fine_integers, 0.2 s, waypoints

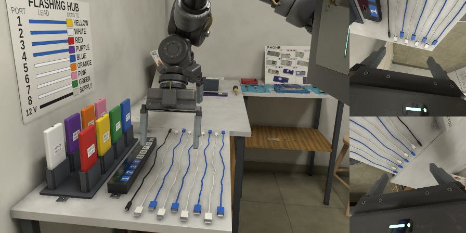R 498 -281 173, -4 -41 -91, 81 -54 21, 110. L 505 121 143, 2 43 -90, -100 4 0, 110. Base. Camera 416 777 394, 11 -95 -28, -99 -11 0
49823,-28128,17328,24660,12526,-3187,11000,50470,12074,14277,-19291,20169,4316,11000,0,0,0

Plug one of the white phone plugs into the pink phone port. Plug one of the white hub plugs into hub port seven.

49250,-27645,15910,22946,15712,-3828,11000,50478,12091,14295,-19292,20169,4317,11000,1,0,1
